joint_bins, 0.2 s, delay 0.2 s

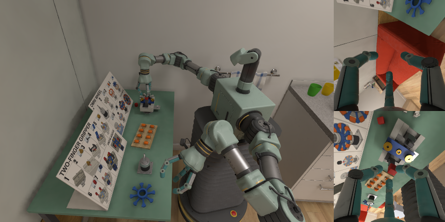R joints 95 69 -82 97 -122 118 5, 466 -416 974, 4 12 -99, -96 28 -1, 35, tips 0 -26 147, 22 13 147, -22 12 146. L joints 99 67 -68 138 -157 129 -128, 458 342 1100, 68 20 -70, -55 -50 -67, 59, tips 0 38 146, 32 -19 147, -32 -19 147. Torso joints 312. Base. Camera 568 696 1711, -18 -76 -62, -98 21 3

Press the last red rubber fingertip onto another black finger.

124 133 133 127 124 115 139 63 128 128 128 128 128 128 128 128 128 128 128 128 128 128 128 128 107 128 128 128 128 128 128 128 128 128 128 128 128 128
